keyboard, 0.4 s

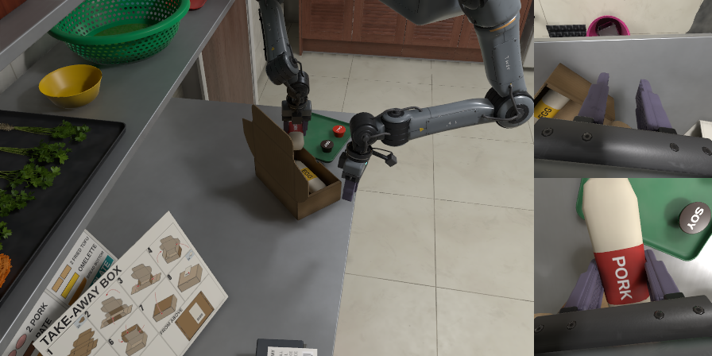R 44 1035 1383, -5 98 17, 100 5 1, 51. L 185 992 1030, -12 99 -7, -40 -11 -91, 36. Base. Camera 1155, -3 67 74, 100 5 0

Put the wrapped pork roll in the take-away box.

R> a9 f1 s93 q18 j2 x3
